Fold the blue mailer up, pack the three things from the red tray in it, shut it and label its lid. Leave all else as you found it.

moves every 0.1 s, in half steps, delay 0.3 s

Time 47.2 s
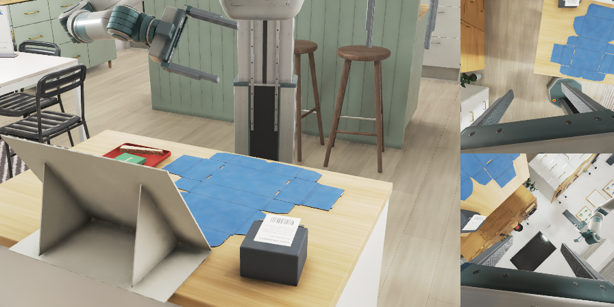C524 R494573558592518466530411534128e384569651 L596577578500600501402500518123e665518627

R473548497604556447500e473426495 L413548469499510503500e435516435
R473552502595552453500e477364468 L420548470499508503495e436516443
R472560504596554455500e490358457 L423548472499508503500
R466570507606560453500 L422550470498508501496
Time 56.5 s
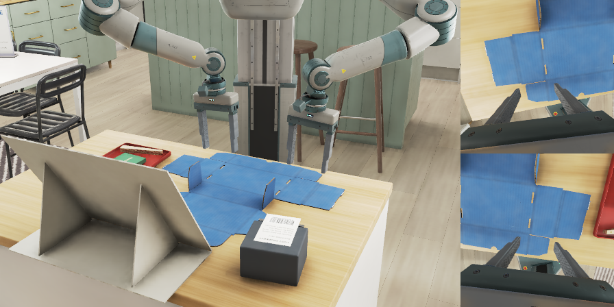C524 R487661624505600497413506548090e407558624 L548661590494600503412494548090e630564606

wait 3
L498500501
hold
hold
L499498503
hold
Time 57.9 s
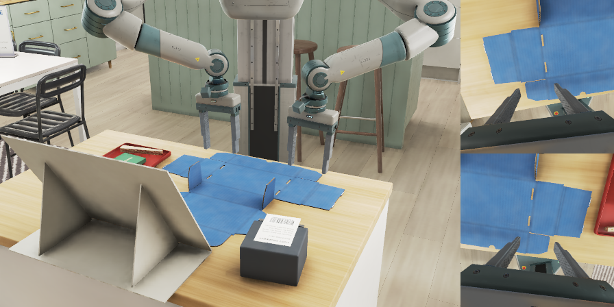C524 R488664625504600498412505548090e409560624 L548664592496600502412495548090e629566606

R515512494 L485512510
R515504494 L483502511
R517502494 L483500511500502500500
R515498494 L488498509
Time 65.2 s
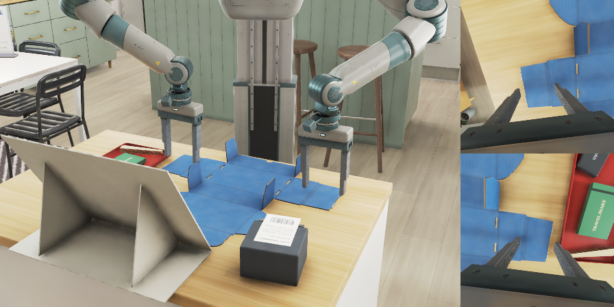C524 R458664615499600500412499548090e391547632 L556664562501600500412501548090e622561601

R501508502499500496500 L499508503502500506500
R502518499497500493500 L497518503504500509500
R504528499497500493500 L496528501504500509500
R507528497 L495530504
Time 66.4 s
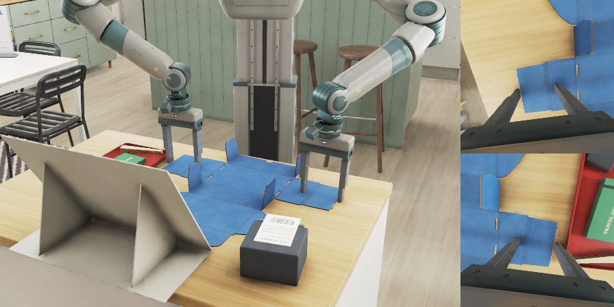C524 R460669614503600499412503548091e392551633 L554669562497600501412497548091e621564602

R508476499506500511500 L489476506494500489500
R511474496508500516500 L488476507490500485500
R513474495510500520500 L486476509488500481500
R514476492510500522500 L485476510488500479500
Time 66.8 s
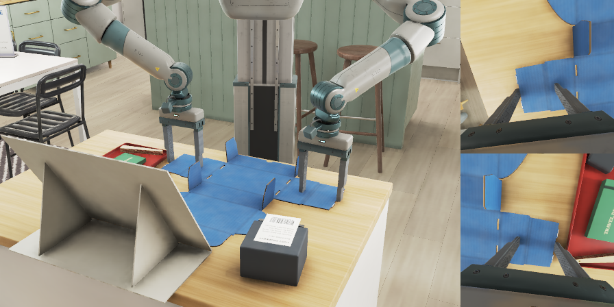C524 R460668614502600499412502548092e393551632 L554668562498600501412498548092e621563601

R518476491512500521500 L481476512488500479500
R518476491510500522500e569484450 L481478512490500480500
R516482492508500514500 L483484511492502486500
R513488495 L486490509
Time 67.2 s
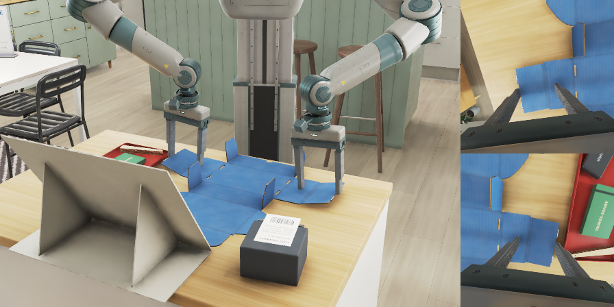C524 R461664613489599506413488548092e402548624 L553664563510599494413512547092e616561598

hold
L492498507501500502500
hold
hold
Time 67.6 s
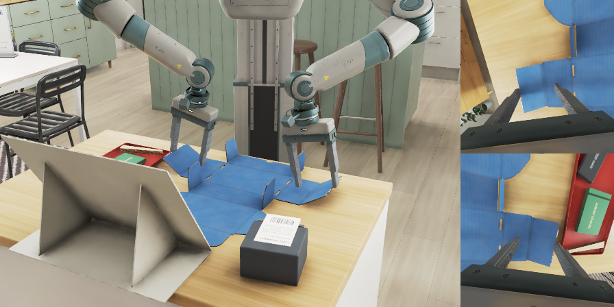C524 R463662612481597511415478547092e409546619 L551662564519598489414522547092e612560597

R511492496 L488492509
R517484494 L483486511
R524478489496498495500 L476478516502500506500
R527474487495498491500 L472476517505500509500
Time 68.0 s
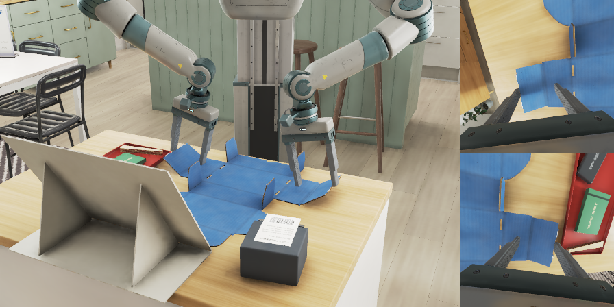C524 R463662612481597511415478547092e409546619 L551662564519597489414522547092e612560597

R527474487488500479500 L470474518512500521500e518490502
R527472486482500468500 L473474519518500532500e540490510
R527476487477500457500 L472476517522500541500e554496518
R529480487476500454500 L471482520523502545500e558502523
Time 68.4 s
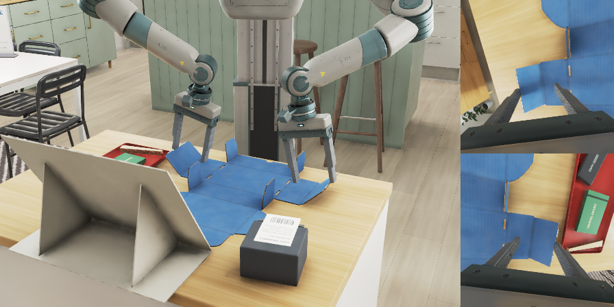C524 R465659611481598511415478547092e409544619 L549659565518598489414521547092e611559596

R528492485477500457500 L471494520523500543500
R527506486480500465500 L472508517520500535500
R524522489490500478500 L478524515513500523500
R516536492496500489483 L485538510505500509483
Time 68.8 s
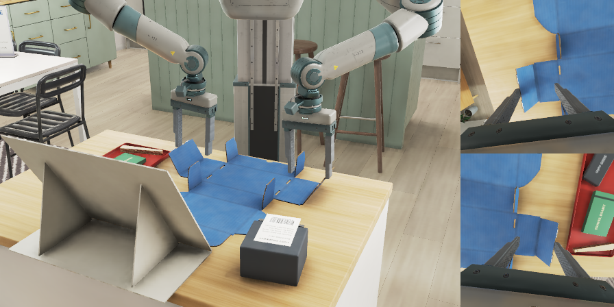C524 R468655610497600501412497548093e399542625 L546654566502600498412503548092e618557598

R506546498503500501500 L497548503499502498500
R495550504505500507460e521524488 L507552497496502491460
R486554509505500507461 L517556494497502493462
R483558511503500501460 L519558493500502496460
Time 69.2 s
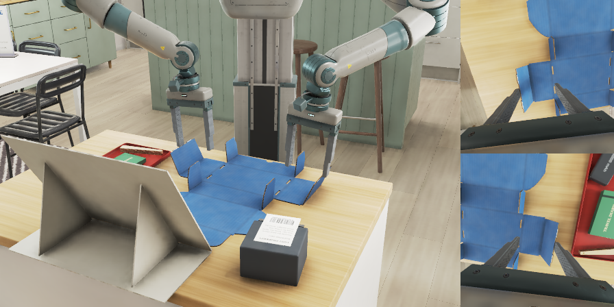C524 R469653609505600497413506548080e395543628 L545652567494600502412493547079e621557599

R482552509501500497460 L517558494503502501460
R486504503 L510520492501500504486
L500500506
hold
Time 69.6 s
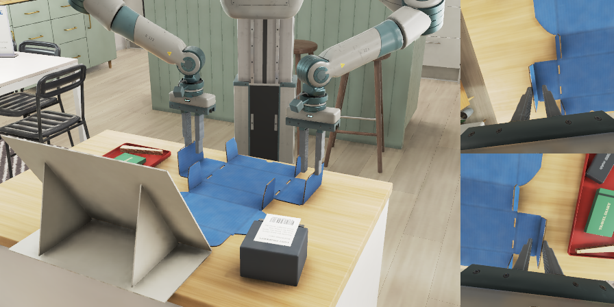C524 R467659611498600501412498548014e399546626 L548657566501600499412502548014e619559599

hold
hold
hold
hold
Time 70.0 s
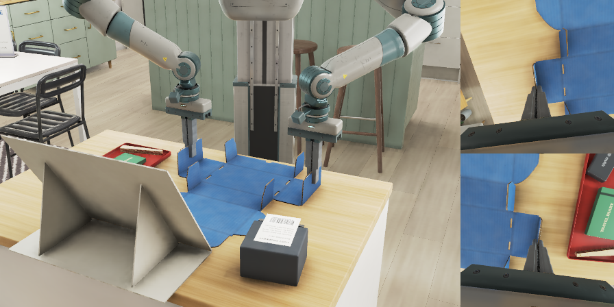C524 R465660611500600500413500548002e396546628 L548660565500600501412500548002e620560599

hold
hold
R500500500
hold
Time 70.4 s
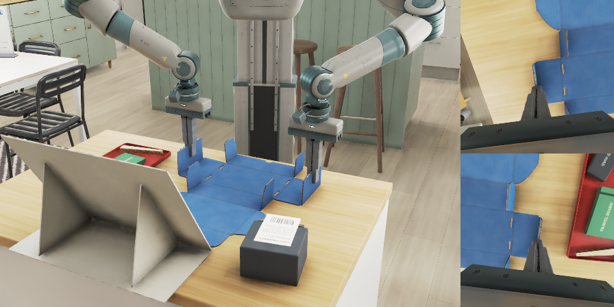C524 R465660611500600500412500548002e396546628 L549660565500600501412499548002e620560599

hold
R502486499 L501488502
R506472498 L497472503
R511456496 L490456508
R521448492500500500500 L481444512498500501500
R530444489e518464480 L470442518e493470488
R540442482 L462442523
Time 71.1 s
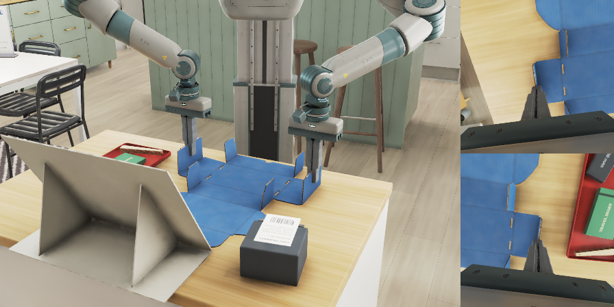C524 R465659611500600500412500548002e396545628 L549659565500600501412500548002e620559599

R548448475 L451446527
R552456474 L447456531
R536476482 L462474523
R511492496496500495520 L486492509501500508520
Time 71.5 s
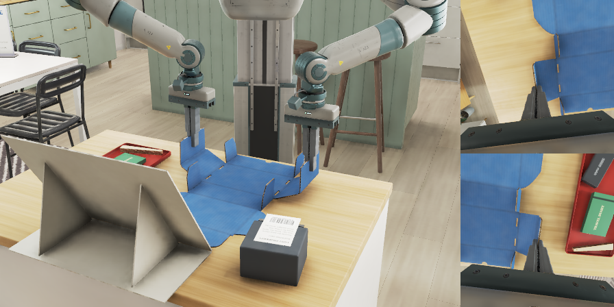C524 R469649609498600502412497548002e400538624 L546649567503600499412503548002e618553597

R480500514496500495500 L516500492
R454492526499500496515 L543490477500500506529
R448474522504500494500e448476537 L549472483498500505500
R452464508512500491500e455464532 L548464497489500506500
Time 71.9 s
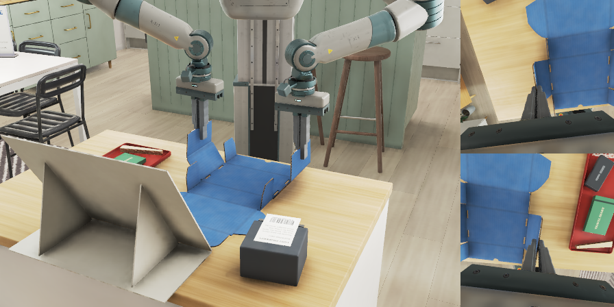C524 R474645606498600502412498548022e402536622 L541645570502600500412502548007e617552596

R461466481517500489500 L539466519472500515500
R467472457523500487500 L533474537450500526500e616492563
R474482443523500487500 L524482553438500534500e626514583
R484488440523500487500 L515488561435500538500e617536593
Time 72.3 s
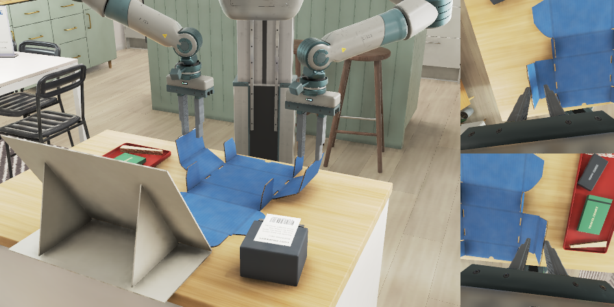C524 R466642609502600504412500548037e393532628 L548642567499600497412500548036e627550600

R491496442521500488500 L505492562438502539500e600558599
R495502442519500488500 L499498558439502536500
R498508445519500488500 L493502554441502535500
R503510445517500489500 L490506553442500533500
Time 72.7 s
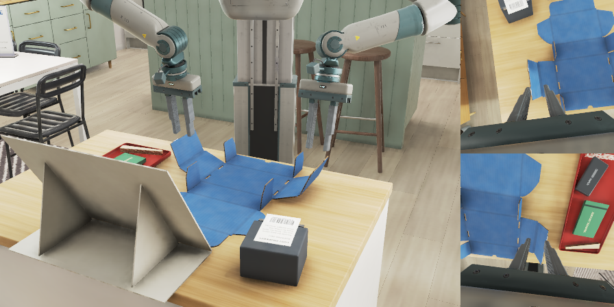C524 R462639600508598516412500548037e393531628 L552639574483593466412501548036e646554613

R508514448518500491500 L487508550442500533500
R511518451518500491500 L482512548442500533500e521600599
R516520451518500491500 L479516546440500534500e507600596
R519522454517502489497 L474520544439500532500e491604589
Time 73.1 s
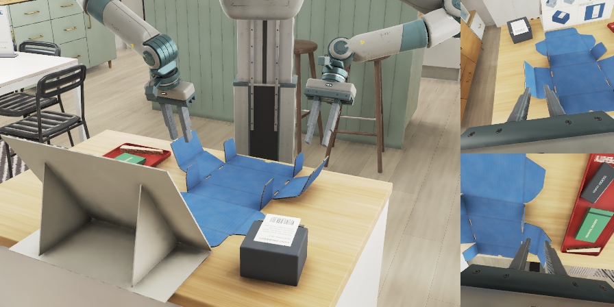C524 R461640591515595527412500548037e398537625 L551640582467573440412500548036e655568629

R524526457519500488500 L468524540437500532500e474608583
R530530461519500488500 L465526537436502533500e458610574
R533530468517500489500 L463524533441502531500e447600559
R531526475514500491500 L466520528449502528500
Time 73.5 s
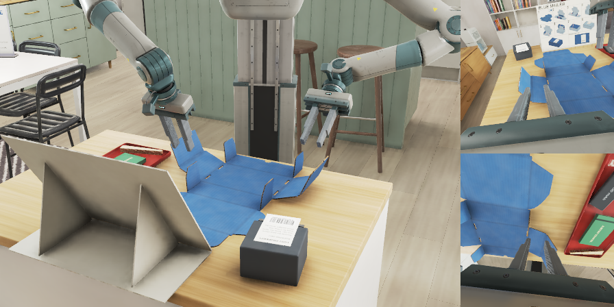C524 R464643583520591537412499548034e408544620 L548643589457545421412500547036e655583643

R522516485509500495500 L474512521465502520500
hold
hold
L497498503496500501500
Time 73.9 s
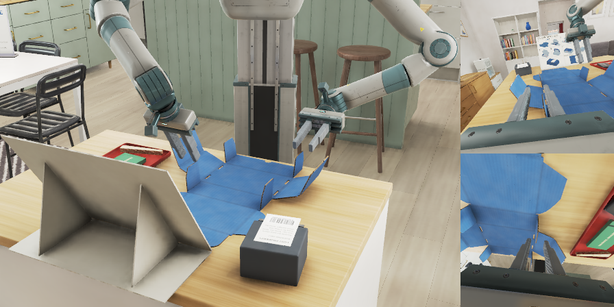C524 R469648578525586546412500548034e419552615 L543647593453512413412500548036e648597652

hold
hold
hold
hold
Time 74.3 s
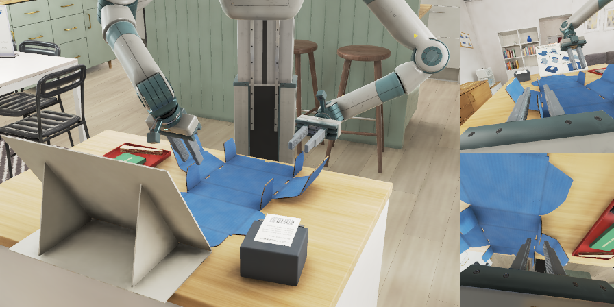C524 R470649577525585547412500548034e421553615 L542647594452505413412500548036e646599652

hold
R497498503
hold
R497498503
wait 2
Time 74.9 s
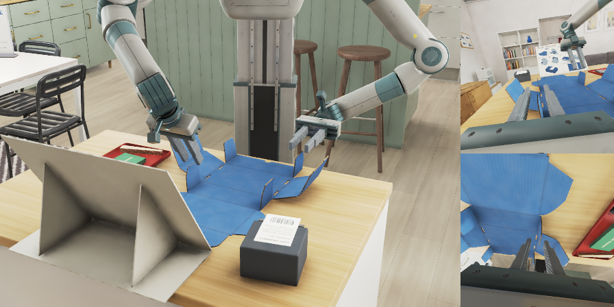C524 R470649577525585547412500548034e421553615 L542647594452505413412500548036e646599652

R498532505 L495520498
R498564507500502500500 L491542493
R499586509 L488556492
R500580504499502498467 L488552492501500497464
R498554505 L492534495
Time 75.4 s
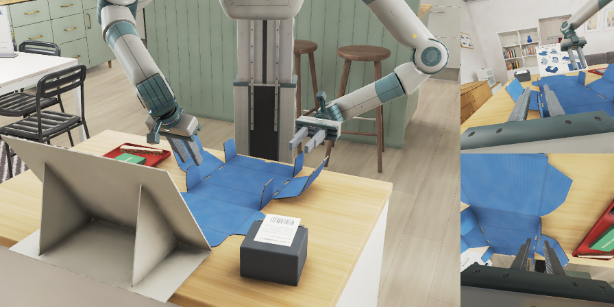C524 R469652578525585547412500548034e422555615 L542650593452505413412500548036e645600652

R498528505500500500500 L496518500
hold
hold
hold
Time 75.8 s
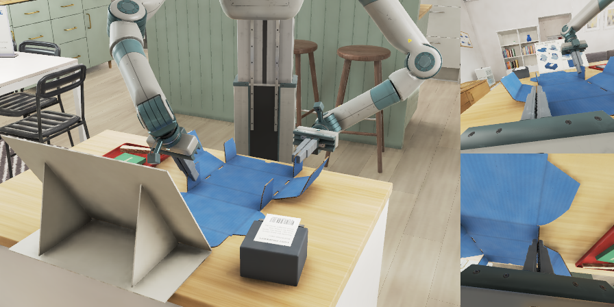C524 R470662578526584547413501549002e426563616 L540656592452505413412500548002e642603652

R498508505497500503500 L500510500504500499500
R498506507486500509500e470474501 L498508494516498492500
R501502508474500516500 L493508488530498482500e516474475
R502498512460500524500 L490508480546498474500e522458457
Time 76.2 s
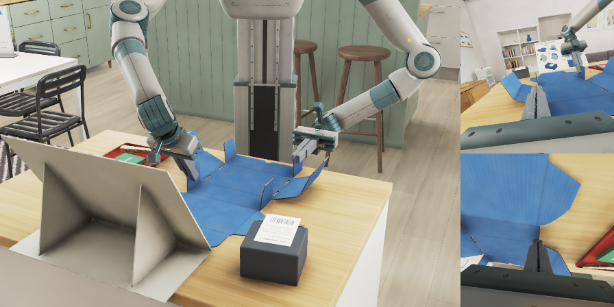C524 R470662578526584547413500548002e427563616 L540656592452505413412500548002e641603652

R504496516451500527500 L487510477556500468500e516450440
R505496518447500529500 L486514475560500466500e506446425
R506496521445500530500 L486516473564500465500e489444408
R507498525445498530500e481436494 L486520473564500465500e473440395
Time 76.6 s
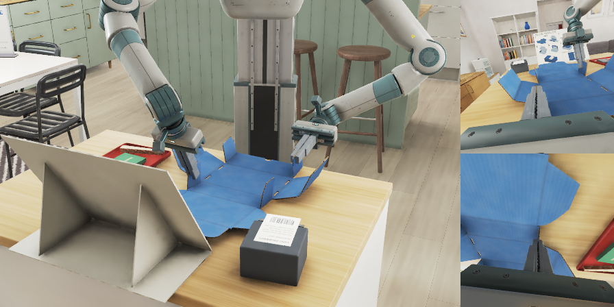C524 R470661579517593532413499549002e418553617 L539655590454526415412500548003e644598647

R508500527445498530500e490468497 L486524475566500464500e457438388
R511502528447498529500e501494497 L486526475563500463500e443436385
R511504530447498529500e514520497 L485530478563498463500e431434385
R511508530449498528500e520552501 L486532480561498464500
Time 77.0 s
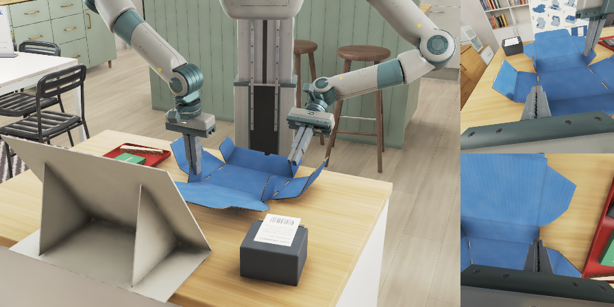C524 R471659580502600505413499549003e413543616 L537656586460557428413500548003e644590637

R511510530449498528500e529572502 L488536481561498464500
R513514529449500528500e538592505 L489538483561498464500
R513516527449500528500e544612513 L492542484561500464500
R513518527451500527500e544632526 L493544488559500465500
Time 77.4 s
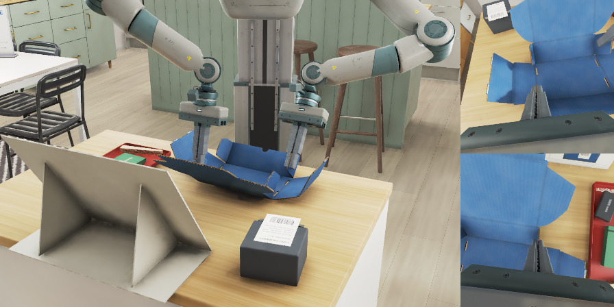C524 R473658584484594470412500548002e415546616 L534659582476587457413500549003e632576614

R510522526451500527500e552632529 L495546491559500465500
R509524524451500527500 L496542495551500470500
R509526522451500527500e569618534 L498534501
R507526519454500526500e559612542 L501524504514500491500
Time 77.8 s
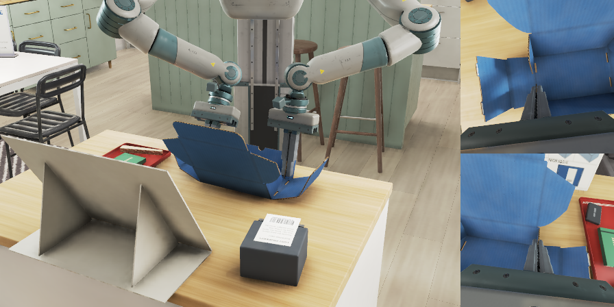C524 R474657587471579446412500548002e421558617 L533663579492599486413500549003e620569603

R502522512465500520500e540592543
R500518506477500513500e521562533
R496514501
R496514500494500502500
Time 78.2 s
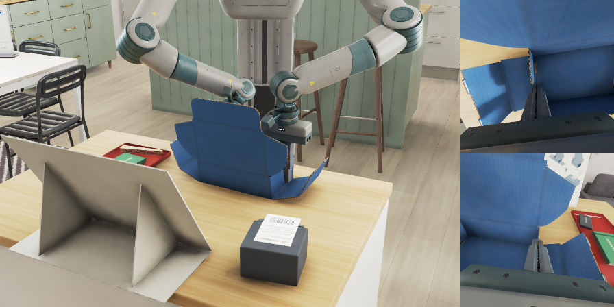C524 R477659590459552425412500548002e433581623 L532665578503600505413500549002e606567598

hold
hold
hold
L503516507500500500516
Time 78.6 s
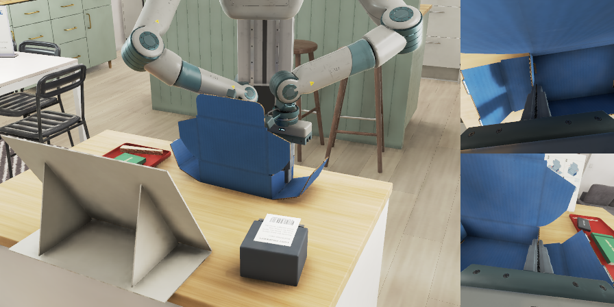C524 R477659591458549423412500548002e434584625 L532665578503600505413500549002e606567598

hold
hold
hold
L498494501
L500464500
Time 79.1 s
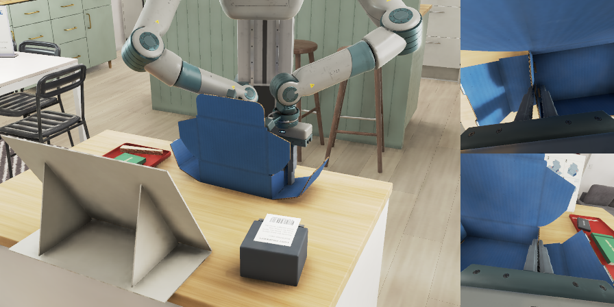C524 R477659591458549423412500548002e433584625 L533667579503600505413500549018e606569598

L504424499
L514380492503498507500
L530352484507498519503
L561356464514498531500
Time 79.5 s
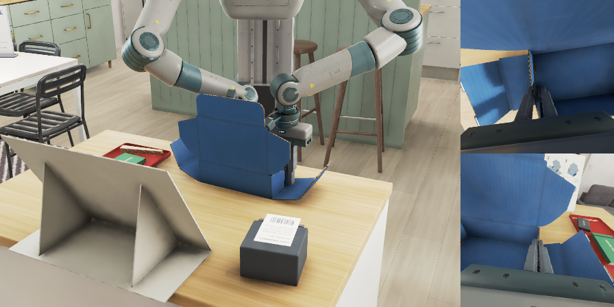C524 R477659591458549423412500548002e434584625 L533667579503600505413500549018e606568598

L592378439519500544504
L621430418524500551500e635470558
L633480404525498555503e606500560
L618544410522498552500
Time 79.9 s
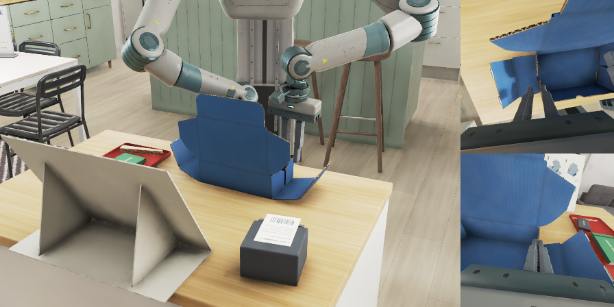C524 R477659591458549423412500548002e434584625 L538644576493599509413490548025e623556600

L589592423517498545504
L544618453510498531500
L503616480505498518500
L473580502505498513500
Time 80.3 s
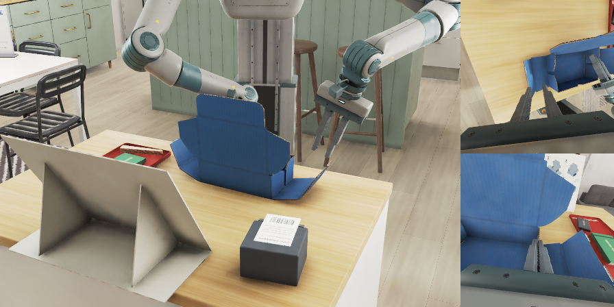C524 R477659591458549423412500548002e433584625 L557641562466591522420459544032e636559608

L459540516508500516515
L448508526510500520500
L436492535510500522506e484524502
L424484542513500523500e484524504
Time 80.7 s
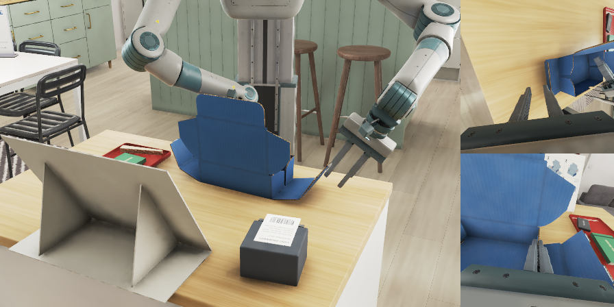C524 R477659591458549423412500548002e433584625 L560657558455586525425449542032e631568609

L416480545514500525507e482524503
L413476548512500519500
L415476547506500511505
L418476544498500494500
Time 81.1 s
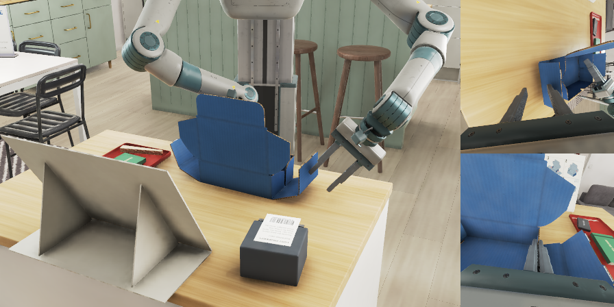C524 R477659591458549423412500548002e433584625 L550657563445577531432437538060e628573610

L426478541488500479497
L431484537481500467500
L440494534478500459495
L452506527477500455500e455456455
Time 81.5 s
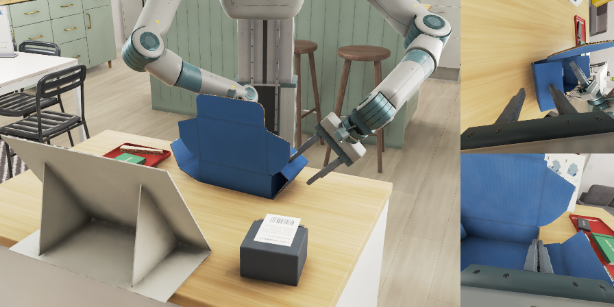C524 R477659591458549423412500548002e434584625 L537653570441574533435433536065e627573609

L466518517473500452491e441458452
L480526510473500451500
L493532503473500451494
L500538500473500451500
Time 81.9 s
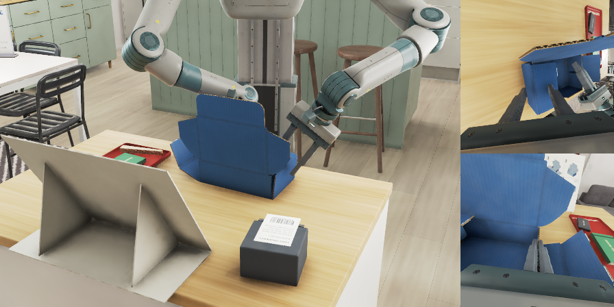C524 R477659591458549423412500548002e434584625 L529652575456586525424450542057e624568605

L503544497474500454494
L505546496478500459500
L504548499483500468497
L504542499487500477500
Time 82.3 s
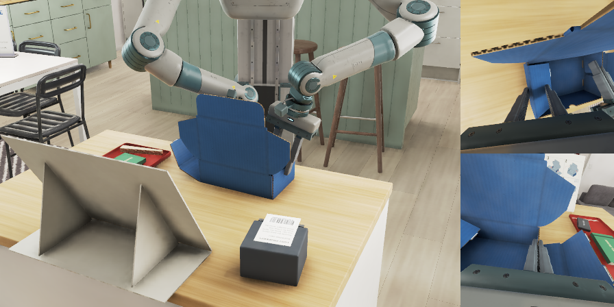C524 R477659591458549423412500548002e434584625 L527657576484598509414482547037e611563598

L502536499492500486497
L507524497494500489500
L511514496497500493490
L517506494497500493489
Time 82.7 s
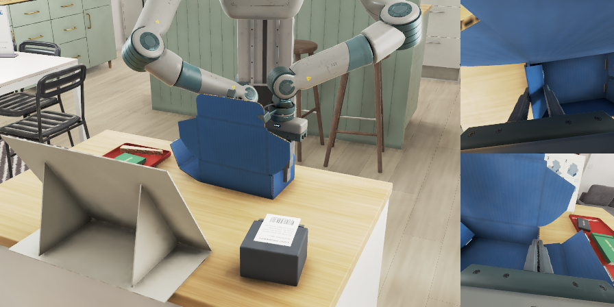C524 R477659591458549423412500548002e434584625 L527664575501600500412501548033e603565596

L515500494498500494490
L515498494498500494490
L511498496498500494490
L509498496499500496491
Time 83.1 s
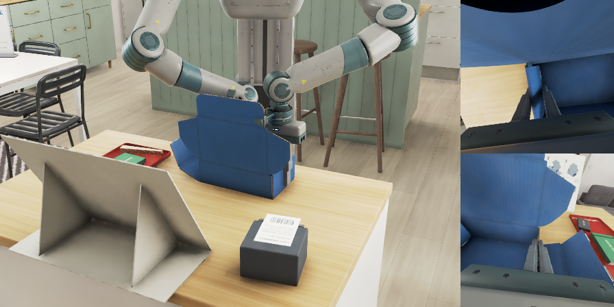C524 R477659591458548423412500548002e434584625 L529665575504600498413504548025e602566596

L506500498499500496492
L506500498499500496493
L504502499498500494494
L504500499498500494495
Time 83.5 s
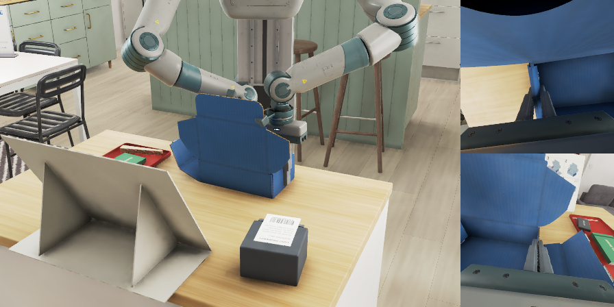C524 R477659591459548423412501548002e433584625 L530665574505600498413505549012e603565596

L504502499498498494495
L504502499498498494495
L504502499498500494495
hold
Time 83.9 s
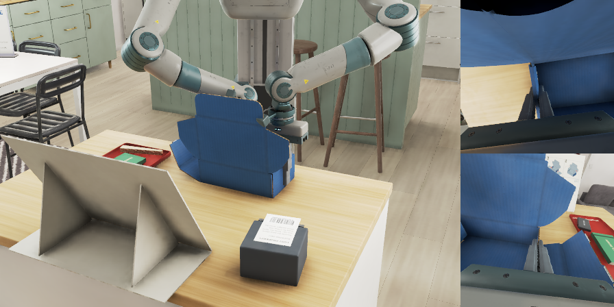C524 R477659591459548423412501548002e433584625 L530665574504600498413504549009e603565596

hold
hold
hold
R496508501e501512508
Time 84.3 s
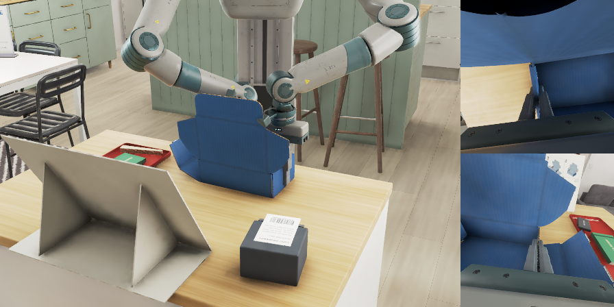C524 R477659591459548423412501548002e433584625 L530665574503600499413503549009e603565596

R496504501499500503514e495514510
Re495514510 Le485494493
hold
hold
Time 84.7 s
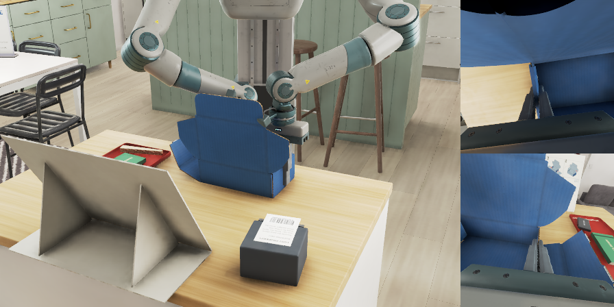C524 R477659591459548423412501548003e433585626 L530665574503600499413503549009e604565596

R499498503
R510470509496496495500
R521440516496494489500
R537430518495492487500e495476487
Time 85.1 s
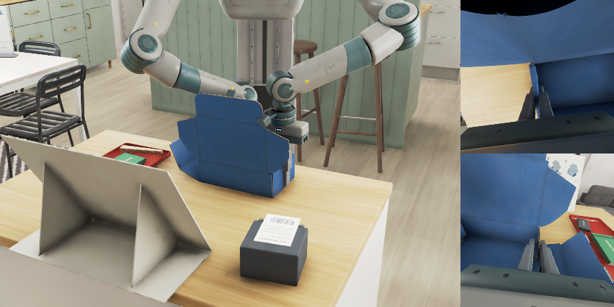C524 R476659591458548423412500548016e433586627 L530665574503600499413503549009e603564596

R548440518495492487500e502490495
R560456518495492487500e494542534
R560464518496494489500e481580569 L503502501
R570468514495494487500e492590576
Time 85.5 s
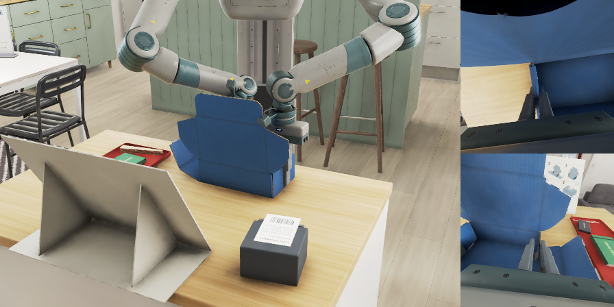C524 R481651593464549421411506545016e431583625 L530665574503600499413503549009e604564596

R595472509494490485500e526570552
R628478498492486479496e564548521
R651488487491484478500e585530500
R658496472493484475496e592518489
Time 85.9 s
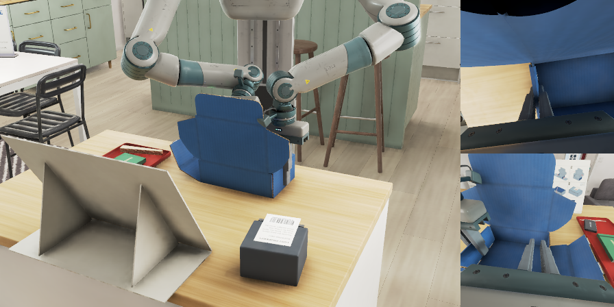C524 R490646595469550419410512542016e430592633 L530665574503600499413503549009e604564596

R656500460493484475500e591508485
R644502451494486474494e580502485
R624502449493486477500e567496485
R595504453495488481500
